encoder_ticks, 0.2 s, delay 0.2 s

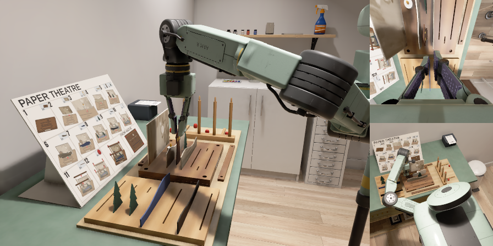R joints -68 111 74 100 66 101 53, 679 110 981, 0 0 -100, -100 0 0, 10. Torso joints 589. Base. Camera 466 799 1229, 26 -92 -31, -96 -27 0
1270,3311,2891,3190,2800,3194,2648,10,589,0,0,2048

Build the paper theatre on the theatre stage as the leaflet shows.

1200,3263,2935,3141,2867,3183,2789,10,589,0,0,2048
